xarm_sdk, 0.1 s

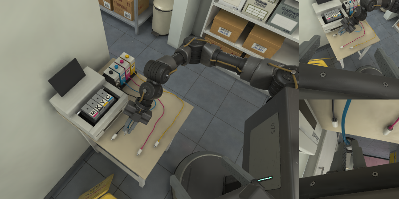R 590 -29 83, 30 62 -72, -94 8 -32, 14. L 347 149 489, 53 -59 -61, -81 -57 -14, 110. Camera 446 241 902, 10 -47 -88, -96 -27 4
right.set_servo_cartesian([590.0, -29.4, 82.8, -156.1, 37.6, -80.0])
right.set_gripper_position(105)
left.set_servo_cartesian([347.5, 148.9, 489.0, -167.3, -51.4, -64.6])
left.set_gripper_position(850)

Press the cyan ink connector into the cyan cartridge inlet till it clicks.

right.set_servo_cartesian([604.1, -50.7, 120.1, -139.8, 19.2, -64.0])
right.set_gripper_position(0)
left.set_servo_cartesian([347.4, 148.9, 489.1, -167.3, -51.4, -64.6])
